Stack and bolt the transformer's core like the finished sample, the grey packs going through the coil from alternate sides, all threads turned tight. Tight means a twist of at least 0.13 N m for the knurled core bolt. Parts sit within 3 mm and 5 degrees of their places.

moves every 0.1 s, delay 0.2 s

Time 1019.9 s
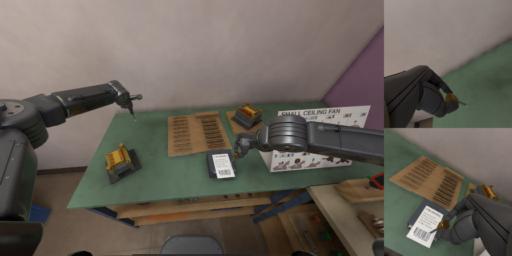C546 R537600315480597484500516599006t512527604i513553605m506538555r492536548l482534544e614551270 L414611390497600500540501408006t514474604i513450605m506462553r492464547l482465542e397549298 E500546

B491555569
B492549562
B493540552
B495530537
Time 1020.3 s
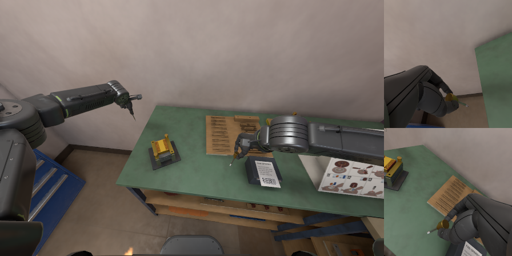C546 R539599315482597485500516599006t513527605i513553605m506538555r492536548l482534544e620552270 L416612390499600500540501408006t514474604i513450605m506462553r492464547l481465542e403549298 E500546

B498516520
hold
hold
hold
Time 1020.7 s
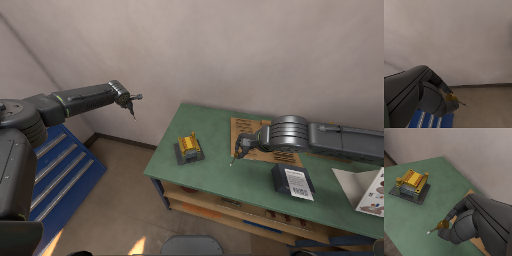C546 R540599315482597485500516599006t513527605i513553605m506538555r492536548l482534544e620552270 L417612390499600500540501408006t514474604i513450605m506462553r492464547l481465542e403549298 E500546

hold
hold
hold
Lt500485495
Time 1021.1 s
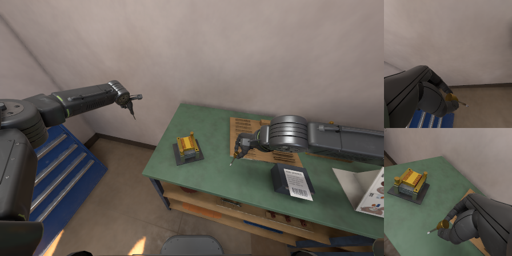C546 R539600315481597485500516599006t513527605i513553605m506538555r492536548l482534544e617552270 L415612390498600500540501408006t514474604i513450605m506462553r492464547l481465542e400549298 E500546

hold
hold
hold
hold
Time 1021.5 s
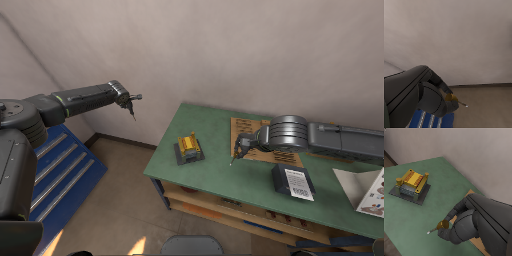C546 R539600315482597485500516599006t513527605i513553605m506538555r492536548l482534544e619552270 L416612390499600500540501408006t513474604i513450605m506462553r492464547l481465542e402549299 E500546

R498500499 L500499498
R495502502501499500500 L507500496500503500500
R490505507502499499500 L515500493500506500500
R483508512503498499500 L527502490500510500500
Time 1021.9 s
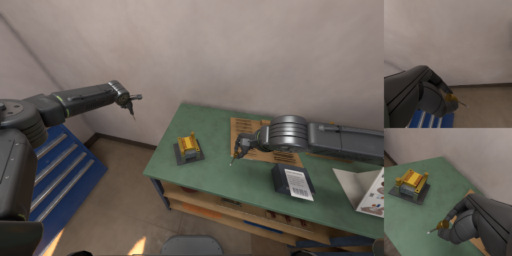C546 R539600315481597485500516599006t513527605i513553605m506538555r492536548l482534544e618552270 L416612390498600500540501408006t513474604i513450605m506462553r492464547l481465542e401549299 E500546

R476511517503497498500t500506498 L535502486501513500500
R469514523504495497500e472500539 L545504481501517500500
R463517527505494496500t500508498i501492498e464497544 L552504476501520500500e498495498
R458519531507492495500t500509497i501490497m500500499r500500499e458499546 L557504471500522500500
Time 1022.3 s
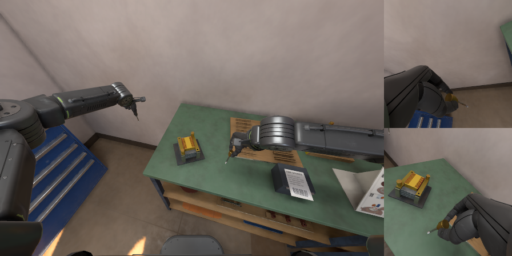C546 R534602319483598487498513599006t513527605i513553605m506538555r492536548l482534544e615553277 L423613388498600500531501405006t513474604i513450605m506462553r492464547l481465542e400549298 E500546

R455518534508491494500t500511497i501489497l500501499e454503545 L558503469500523500500
R456516534509489493500t501512496i502488496e453505540 L558503467500524500500
R459512532509489493500t501514496i502487496m500500499e455505534 L557502467500524500500
R465510528509490494500i502486495e462504526 L557502467500525500500
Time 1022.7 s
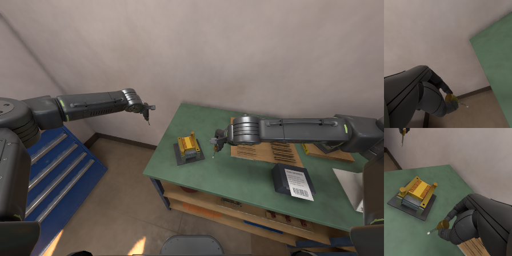C546 R521608329490599491490508599005t512527604i513553605m506538554r492536548l481535544e602552292 L441614379498600502507502400006t513474604i513450605m506462553r492464547l481465542e400547297 E500546

R471507523508491495500 L556500469500524500500
R479505518507493496500 L554499472500524499500
R486503513505495497500 L551498477500522499500
L544497482500519499500
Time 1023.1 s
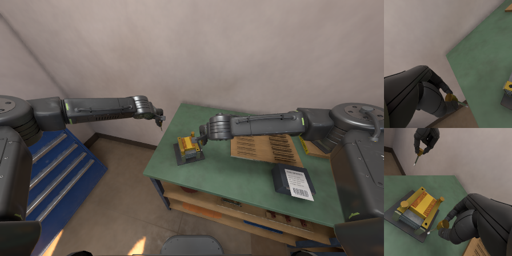C546 R510612339497600499480501598005t512528604i513552605m506538553r492536547l481535543e589554302 L458615370498600503483503402006t513474604i513450605m506462553r492464547l481465542e401546298 E500546

R497500503t501512496i502488496r499500499 L537497487500516499500
Rt501507498i501493498 L527496492501512499500
R500499499t501505498i501494498r499500500 L520497495500509499500
Rm500500501r500500501l501499501 Le507498504
